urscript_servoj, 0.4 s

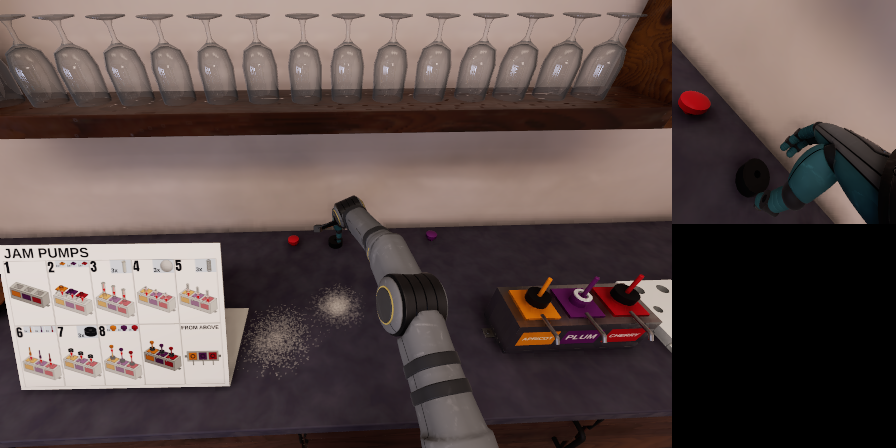R joints -6 65 12 41 -27 30 21, 743 122 58, 16 1 -99, 99 6 16, 60, tips 13 3 104, 18 75 105, 4 75 105. Torso joints 578. Base. Camera 26 156 662, 78 -3 -63, -4 -100 0
servoj([-0.0983, 1.1424, 0.2173, 0.7120, -0.4659, 0.5206, 0.3608])
rq_move(66)
set_thumb([0.013, 0.003, 0.104])
set_index([0.018, 0.075, 0.105])
set_middle([0.004, 0.075, 0.105])
set_torso([0.578])
set_base([0.000, 0.000, 0.0000])

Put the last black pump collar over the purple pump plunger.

servoj([-0.1220, 1.2175, 0.1971, 0.6627, -0.4730, 0.4939, 0.3831])
set_index([0.018, 0.076, 0.105])
set_middle([0.004, 0.076, 0.105])
